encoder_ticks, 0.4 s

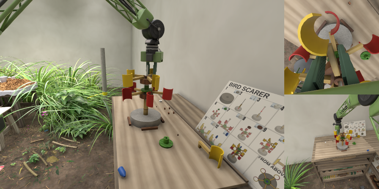R joints -9 38 86 0 56 -39, 918 133 250, 1 0 -100, 75 -66 1, 26. Torso joints 591. Base. Camera 616 -593 413, 31 90 -32, 95 -32 3
1947,2477,3028,2044,2684,1601,26,591,0,0,2048

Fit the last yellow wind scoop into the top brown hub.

1955,2459,2996,2045,2734,1581,26,591,0,0,2048
